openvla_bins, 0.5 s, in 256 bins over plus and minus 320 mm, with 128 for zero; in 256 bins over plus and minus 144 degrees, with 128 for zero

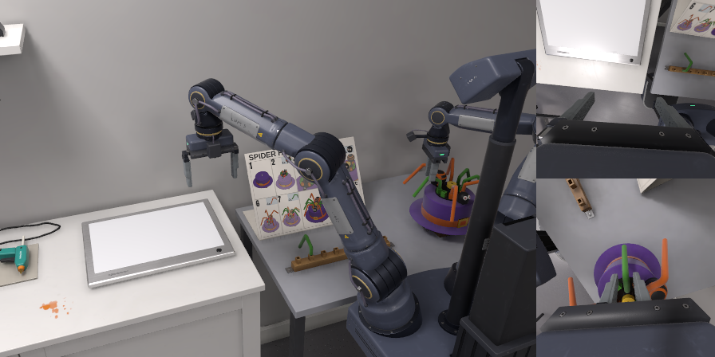R 551 -12 1712, 0 87 50, -6 -49 87, 26. L -145 -4 1308, 0 87 49, 93 -19 33, 110. Base. Camera 1048, 0 -87 -50

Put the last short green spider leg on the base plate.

87 136 113 128 142 135 67 128 128 128 128 128 128 255 128 128 128
